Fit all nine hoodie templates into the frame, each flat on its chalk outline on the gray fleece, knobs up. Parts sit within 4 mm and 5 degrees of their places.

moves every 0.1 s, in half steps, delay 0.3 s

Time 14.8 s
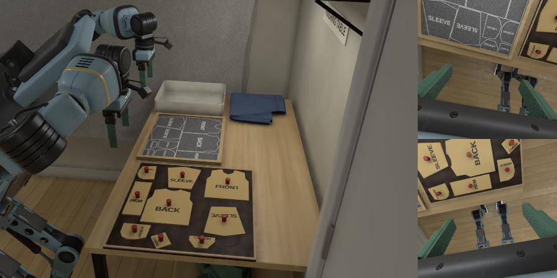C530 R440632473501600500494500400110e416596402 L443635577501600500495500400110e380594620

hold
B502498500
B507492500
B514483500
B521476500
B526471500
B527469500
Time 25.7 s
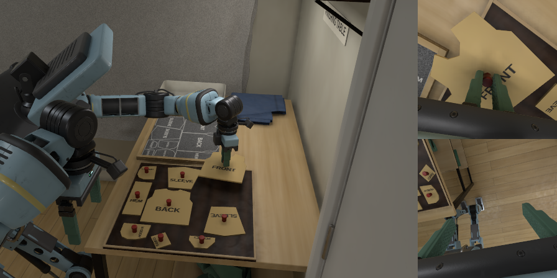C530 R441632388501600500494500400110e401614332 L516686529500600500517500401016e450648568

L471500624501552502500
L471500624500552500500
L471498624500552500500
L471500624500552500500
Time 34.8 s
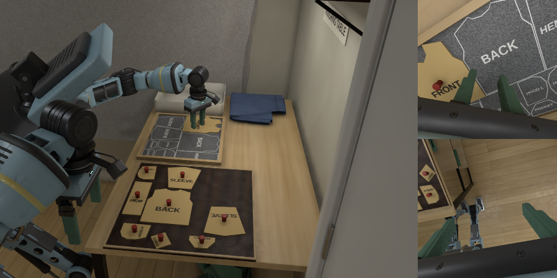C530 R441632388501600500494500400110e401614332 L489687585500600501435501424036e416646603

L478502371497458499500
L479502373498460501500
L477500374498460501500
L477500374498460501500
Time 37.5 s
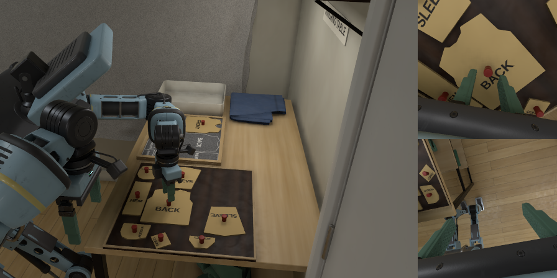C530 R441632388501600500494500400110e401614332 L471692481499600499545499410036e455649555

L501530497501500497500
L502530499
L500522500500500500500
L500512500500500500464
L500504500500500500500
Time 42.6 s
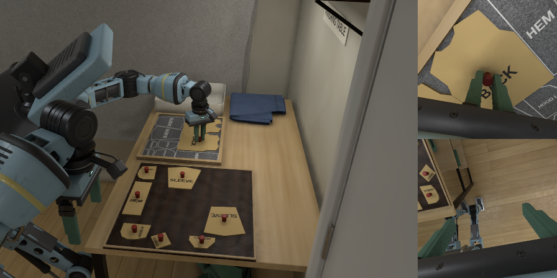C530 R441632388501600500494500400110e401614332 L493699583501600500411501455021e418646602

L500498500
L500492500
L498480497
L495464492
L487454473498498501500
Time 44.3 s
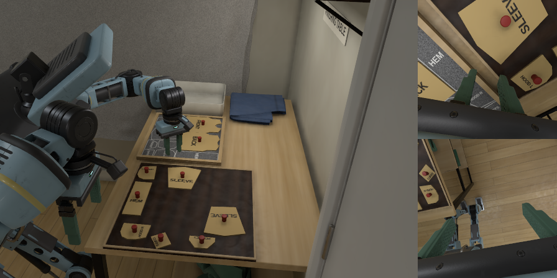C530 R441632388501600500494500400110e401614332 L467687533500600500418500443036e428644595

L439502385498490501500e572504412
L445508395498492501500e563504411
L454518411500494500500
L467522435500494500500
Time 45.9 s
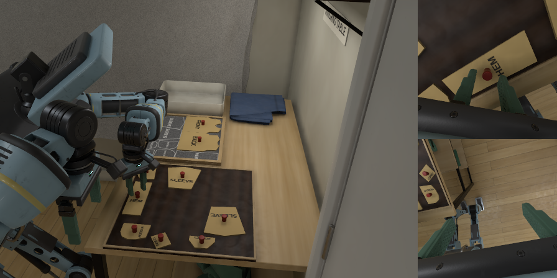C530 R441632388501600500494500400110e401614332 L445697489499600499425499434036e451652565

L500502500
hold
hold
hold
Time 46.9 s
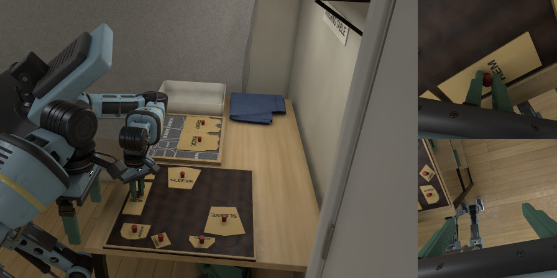C530 R441632388501600500494500400110e401614332 L445698489499600498425498434015e451652566

L536450555500536500500
L553464580501552502500
L564480594501564502500
L569492601500568500500e445490572
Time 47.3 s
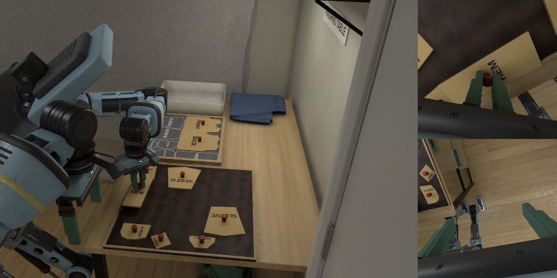C530 R441632387501600500494500400110e401614332 L448689494499600499418499443015e448646572

L569498601502568499500e446490564
L569500601502568499500
L569500598500568500500
L567500599500568500500
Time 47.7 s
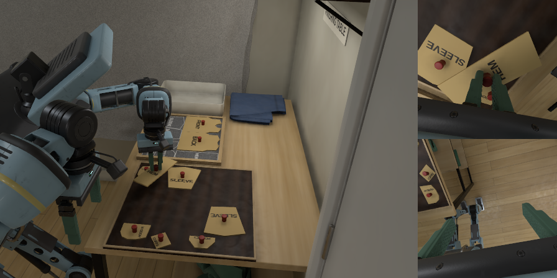C530 R441632388501600500494500400110e401614332 L462685514499600499401499485015e437644587

L567502599502568499500
L566510598502566499500
L566522593500564500500
L555536576499554498500
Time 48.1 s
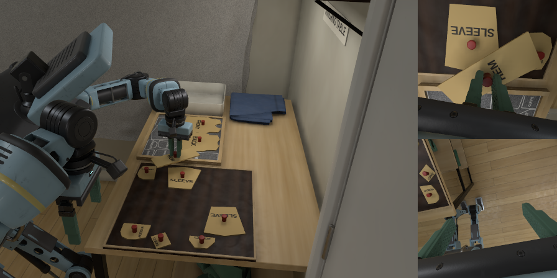C530 R441632388501600500494500400110e401614332 L476685536499600499406499535015e428645595

L538544554499538498500e492508505
L521538529501522497500e495506503
L509524511e498504501
Le500502500
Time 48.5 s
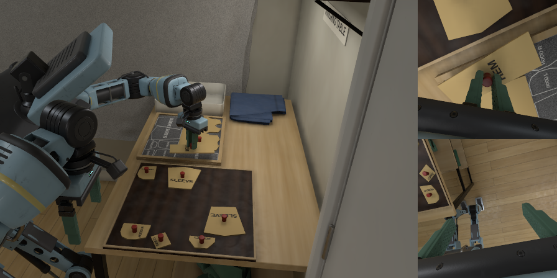C530 R441632388501600500494500400110e401614332 L489691555499600499429500570015e426646597

L502502499500502500500
hold
L499502498500500500500
hold
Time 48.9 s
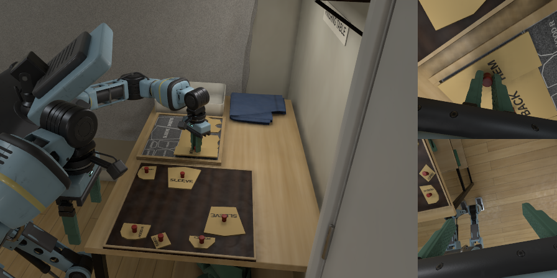C530 R441632388501600500494500400110e401614332 L490695557501600500433501575015e425647597

L500500500
L502504499
L501510497
L498514497
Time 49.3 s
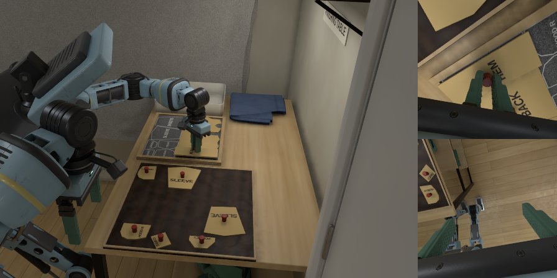C530 R441632388501600500494500400110e401614332 L490696557501600500434501575015e425647597

L499514498
L502510499
L503508501499500503500
L504506499
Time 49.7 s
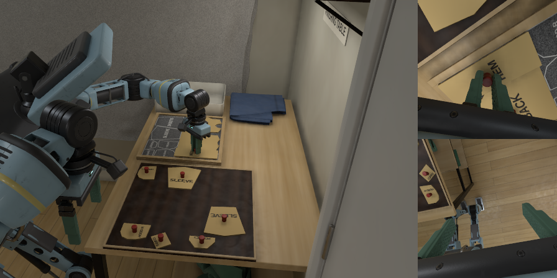C530 R441632388501600500494500400110e401614332 L490698557501600500434501575015e425648597

L502506499
hold
hold
L500502500500500500500
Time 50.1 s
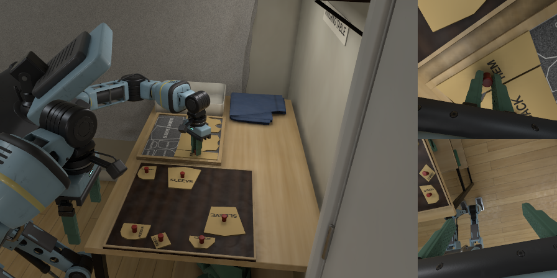C530 R441632388501600500494500400110e401614332 L491698557500600499434500575015e426648597

L500498500
L500490500
L500484500
L500486500
L502492499
hold
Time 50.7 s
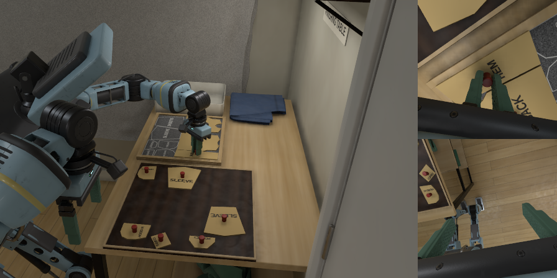C530 R441632388501600500494500400110e401614332 L491697557500600499434500575015e426648597

hold
hold
L498500501502500499500
L498500501506500498500
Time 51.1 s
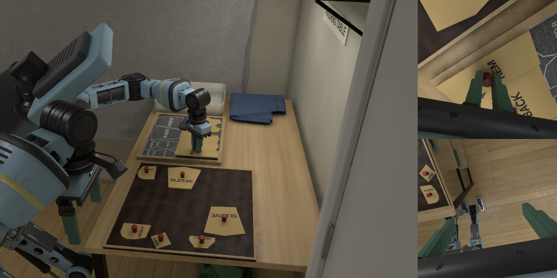C530 R441632388501600500494500400110e401614332 L491696556500600499434500575015e426647597

L498500504513500498500
L498500504518498498500
L498500501514498500500
L498500501509500499500
hold
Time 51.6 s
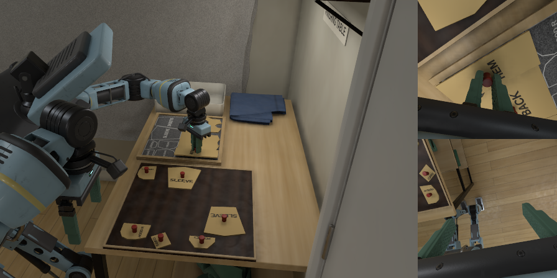C530 R441632388501600500494500400110e401614332 L491696557501600504434497575015e427647596

hold
hold
L502504499501500502500
L502508499
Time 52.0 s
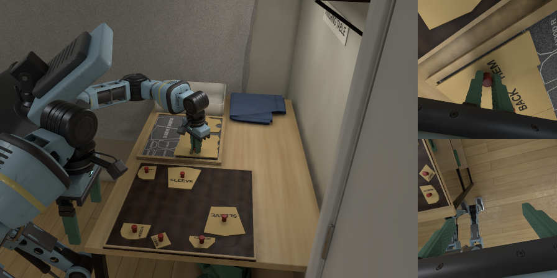C530 R441632388501600500494500400110e401614332 L490696557501599511433492574015e428647595

L501512497
L500512500
L502510499
L503506501
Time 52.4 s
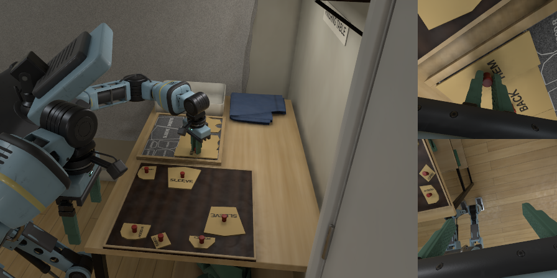C530 R441632388501600500494500400110e401614332 L491697557501599512433491574015e428647595

L503504501
L500504500
hold
L500502500
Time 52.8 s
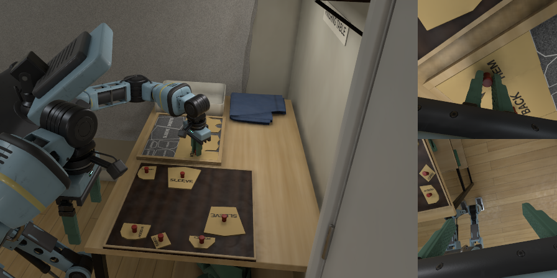C530 R441632388501600500494500400110e401614332 L491699557501599512433491574015e428648595

hold
hold
L500500500500500500520
hold
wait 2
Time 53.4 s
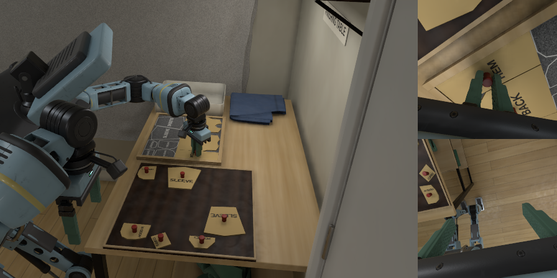C530 R441632388501600500494500400110e401614332 L491699557501599512433492574016e428648595

L500498500
L500494500498500501500
L501482497496500501500
L501468494
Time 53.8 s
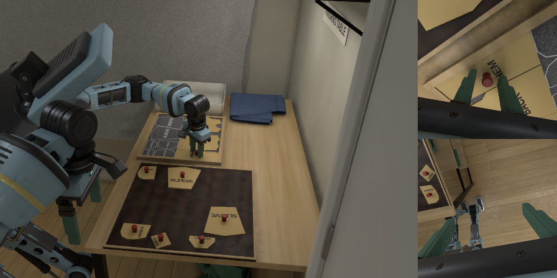C530 R441632388501600500494500400110e401614332 L491699557501599512433492574035e428648595

L506456480497502499500
L512454456497504499500e526478481
L519462430497504499500
L525474407498504501500
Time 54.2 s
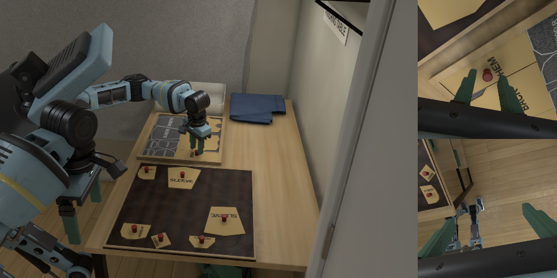C530 R441632388501600500494500400110e401614332 L491693555501600509434493575035e429647594

L529488390497506502500
L531496384497508499500
L530500382497508499500
L530500382497506499500
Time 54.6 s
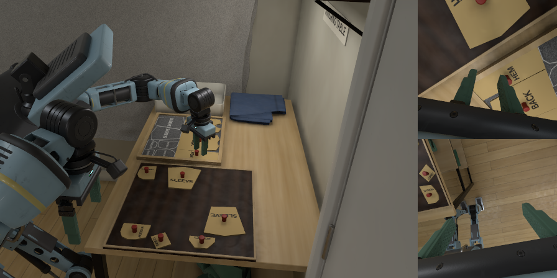C530 R441632388501600500494500400110e401614332 L497687536500600507437495577035e441644583

L530500382496506501500e547492407
L530498382496508501500
L532498381496508498500
L530502382497506499500
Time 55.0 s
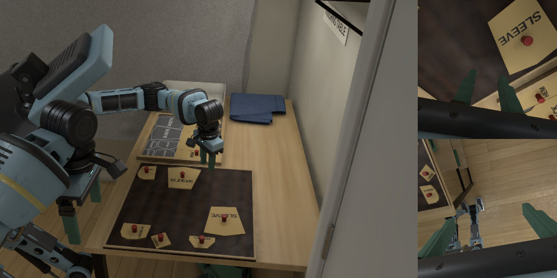C530 R441632388501600500494500400110e401614332 L503687514500600505440496580035e450645569

L530502382497506499500
L530504385497508499500
L526510394497506499500
L522520414496504498500
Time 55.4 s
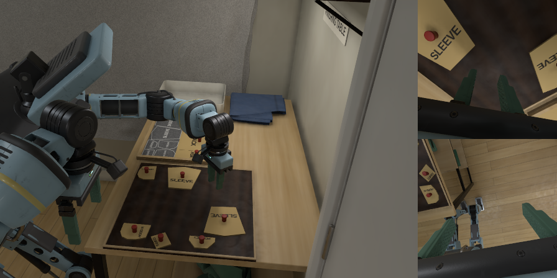C530 R441632388501600500494500400110e401614332 L510687486500600503445498583035e459643540

L518524440496504498500
L511520466496502501500
L506512487
hold
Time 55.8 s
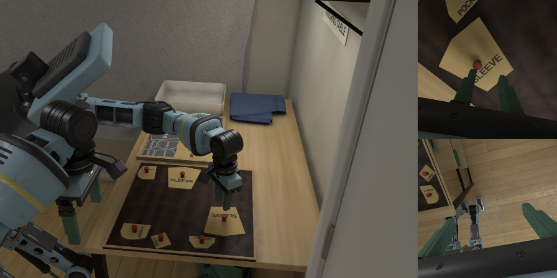C530 R441632388501600500494500400110e401614332 L515691467500600500448500586035e458643518

hold
L500500500
hold
L500506500
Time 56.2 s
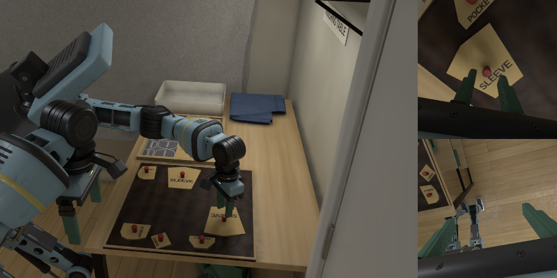C530 R441632388501600500494500400110e401614332 L516692465500600499448501586035e458643515

L500518500499502498500
L502528499
L502532499
L502526499
L500518500e499502506
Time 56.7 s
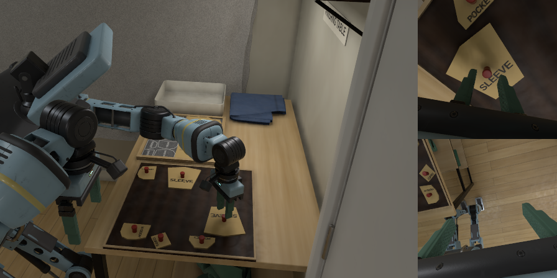C530 R441632388501600500494500400110e401614332 L516695465500600499449501586035e458645516

L500508500500498500465
L500502500
hold
hold
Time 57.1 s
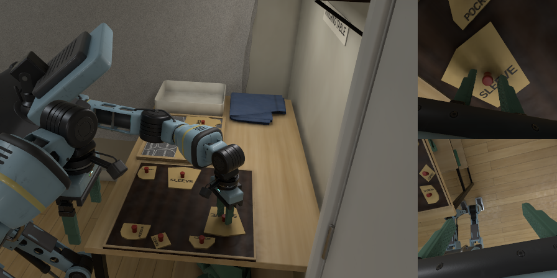C530 R441632388501600500494500400110e401614332 L516700465501600499449501586035e458646516

hold
hold
L500498500
L500494500
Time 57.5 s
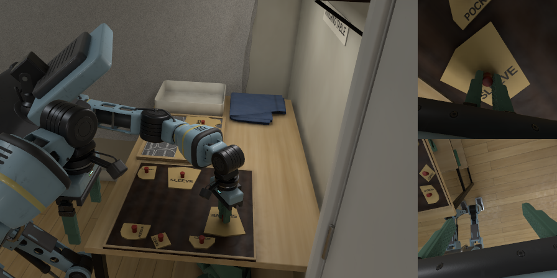C530 R441632388501600500494500400110e401614332 L516700465501600499448501585015e458646516

L498480504
L496462512500498500500
L491448530500492500500
L482446557500484500500
L472456585500478500500
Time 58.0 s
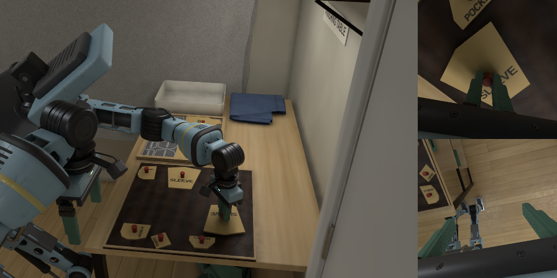C530 R441632388501600500494500400110e401614332 L516696466501600499448501585015e458645518

L463470608500472500500
L459486620500470500500e486506631
L459496623499468503500e471506631
L457500624499468503500
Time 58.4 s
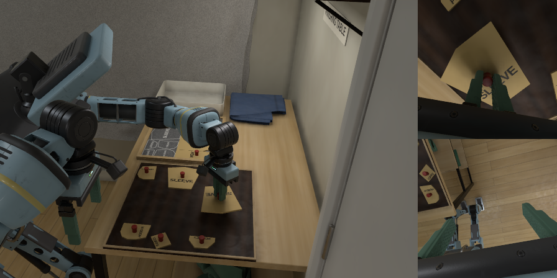C530 R441632388501600500494500400110e401614332 L510686482502600499435502576015e459643539

L456502622499466503500
L457502624501466502500
L457502624501468502500
L457502624501468502500e434500596
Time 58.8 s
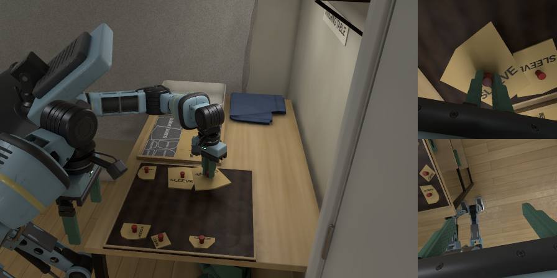C530 R441632388501600500494500400110e401614332 L501685508502600499419502559015e451645566

L457500621501468502500e426494592
L457500621500468500500e420492586
L457500621498466501500
L456502622499466503500
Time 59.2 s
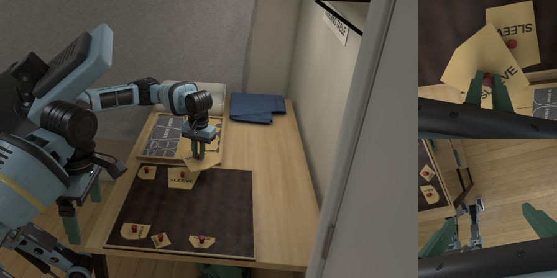C530 R441632388501600500494500400110e401614332 L491685534502600500407502538015e437646587

L457500621501468502500
L459500620500468500500
L457500621500468500500
L457500621500468500500
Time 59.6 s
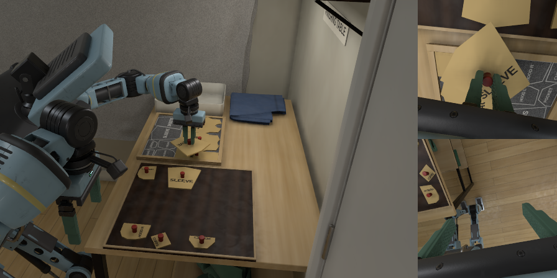C530 R441632388501600500494500400110e401614332 L482686561501600500401501514015e418645602

L457500621501468502500
L457500621501468502500
L459502620500468500500
L459506620500468500500
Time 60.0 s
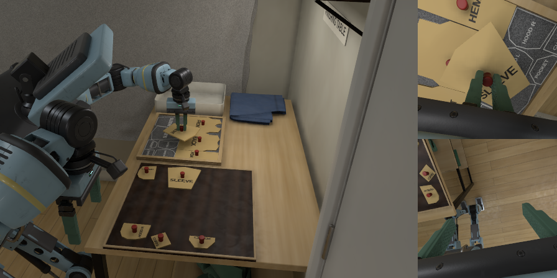C530 R441632388501600500494500400110e401614332 L472685587501600500401501490015e400642610

L458518618500468500500
L464530605500472500500
L471540584500478500500
L481538555503486501500
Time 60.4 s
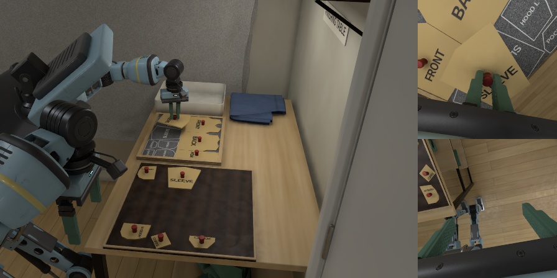C530 R441632388501600500494500400110e401614332 L463687613501600500406501466015e386639613

L489526531503492501500
L496512512500496500500
hold
hold
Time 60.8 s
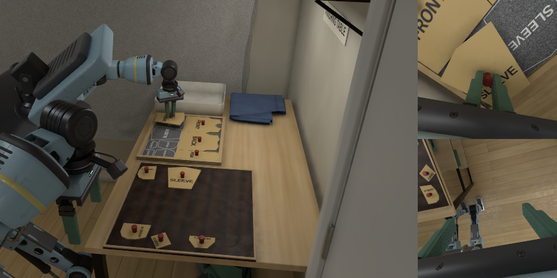C530 R441632388501600500494500400110e401614332 L458694626501600501410501456015e383639614

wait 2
L502506499
L502512499
L502516499
L502514499
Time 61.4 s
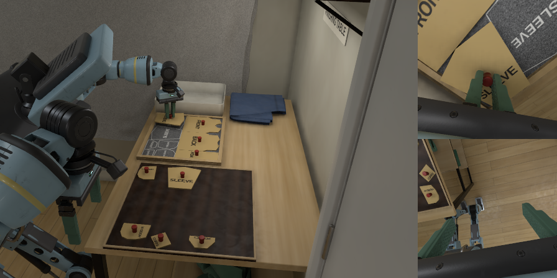C530 R441632388501600500494500400110e401614332 L458695626501600500411501455015e382639614

L501510502
L502506503
L501504502
L500504500
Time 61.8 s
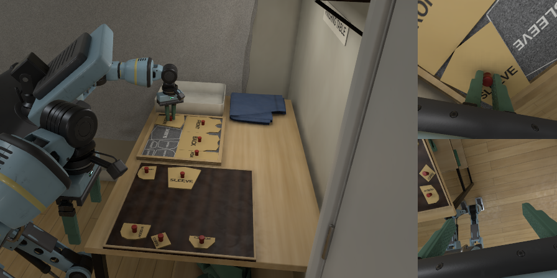C530 R441632388501600500494500400110e401614332 L459698626501600500411501455015e383639613

hold
hold
L500502500500500500520
hold
hold
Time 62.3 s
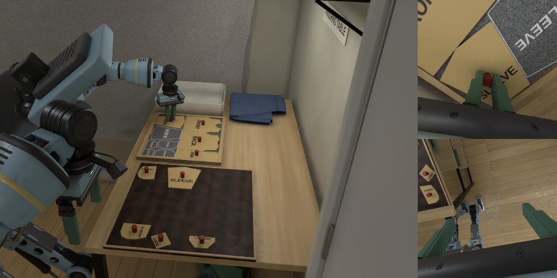C530 R441632388501600500494500400110e401614332 L459699627501600500411501455015e383639613

hold
L500496500
L500492500
L501482497500502500500
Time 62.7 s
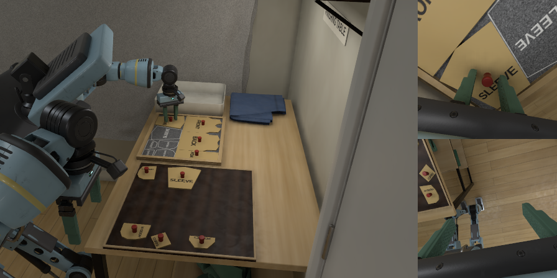C530 R441632388501600500494500400110e401614332 L459699627501600500411501455035e383639613

L500468493
L504458476500504500500
L510454453500506500500
L516462425501510502500
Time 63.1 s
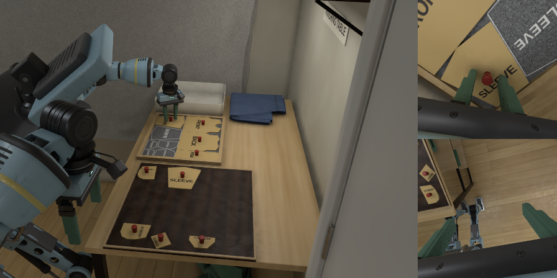C530 R441632388501600500494500400110e401614332 L459696626501600500410501456035e383639613

L519478401501514502500
L522492388500516500500
L521498383498516501500
L520498381498516501500e548510493
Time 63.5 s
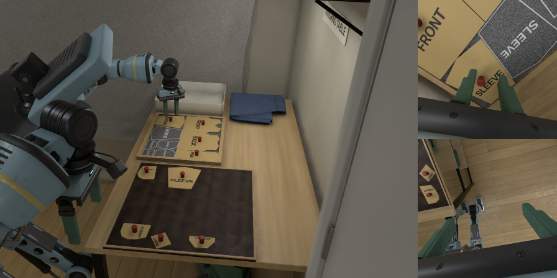C530 R441632388501600500494500400110e401614332 L461688617501600500409501460035e384639613

L522500380500518500500e554508491
L522500380499518498500e564506484
L522500380498516501500
L523498382498516501500
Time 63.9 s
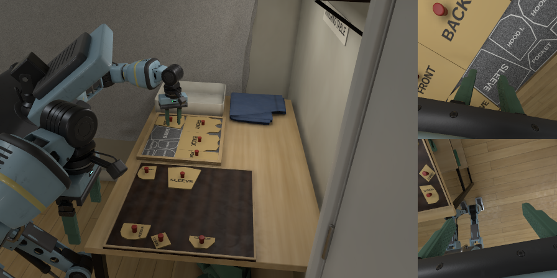C530 R441632388501600500494500400110e401613332 L466687589500600500404500472035e395641612

L523500382500518500500
L522500380500518500500
L522500380500516500500
L523500382499516498500e586506441
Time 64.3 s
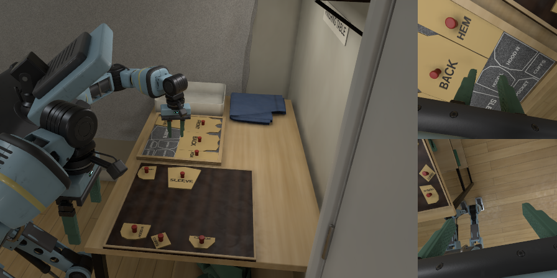C530 R441632388501600500494500400110e401614332 L471687563500600500401500485035e412644606

L523502382497516499500e581504437
L519508394498516501500
L517520412500512500500
L511524440500508500500
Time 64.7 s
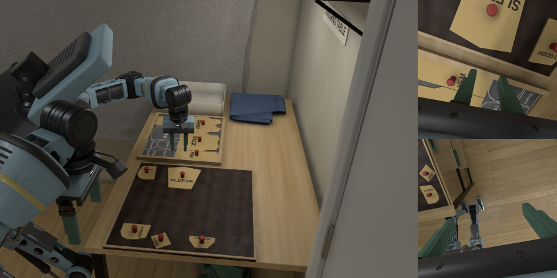C530 R441632388501600500494500400110e401614332 L476687537500600500400500497035e430646593

L507518467
L503510486499502498500
L499504496499502498500
L500502500
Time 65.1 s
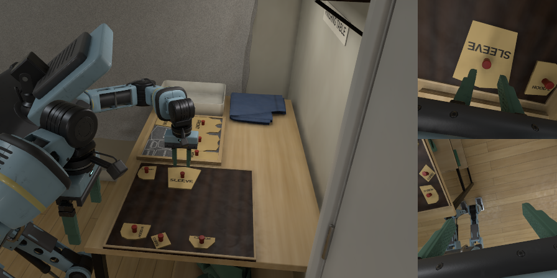C530 R441632388501600500494500400110e401614332 L479691520499600500400499505035e439649584

hold
hold
L500512500498500501500
L500524500
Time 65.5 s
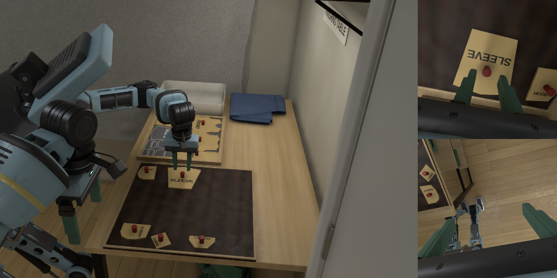C530 R441632388501600500494500400110e401614332 L480692519500600499400500506035e439649584

L501530502
L503530501
L502522499
L499514498500500500464
